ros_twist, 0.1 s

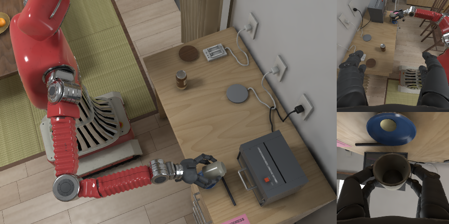R 514 -686 811, 88 -20 -44, 18 98 -10, 51, tips 19 -35 147, 18 32 146, -18 33 146, -18 -36 146. L 462 18 1153, 3 -74 -67, -99 -9 5, 126, tips 18 74 147, 18 -74 147, -18 -74 147, -18 74 147. Camera 276 -1020 2160, 11 43 -90, 93 -36 -6

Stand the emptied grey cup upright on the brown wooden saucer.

right_twist: {linear: {x: 0.036, y: 0.159, z: 0.178}, angular: {x: -0.97, y: 0.20, z: 0.53}}
right_gripper: {position: 0.037}
right_thumb: {thumb_x: 0.000, thumb_y: 0.000, thumb_z: 0.000}
right_index: {index_x: 0.000, index_y: 0.000, index_z: 0.000}
right_middle: {middle_x: 0.000, middle_y: 0.000, middle_z: 0.000}
right_ring: {ring_x: 0.000, ring_y: 0.000, ring_z: 0.000}
left_twist: {linear: {x: 0.000, y: 0.000, z: 0.000}, angular: {x: 0.00, y: 0.00, z: 0.00}}
left_gripper: {position: 0.126}
left_thumb: {thumb_x: 0.000, thumb_y: 0.000, thumb_z: 0.000}
left_index: {index_x: 0.000, index_y: 0.000, index_z: 0.000}
left_middle: {middle_x: 0.000, middle_y: 0.000, middle_z: 0.000}
left_ring: {ring_x: 0.000, ring_y: 0.000, ring_z: 0.000}
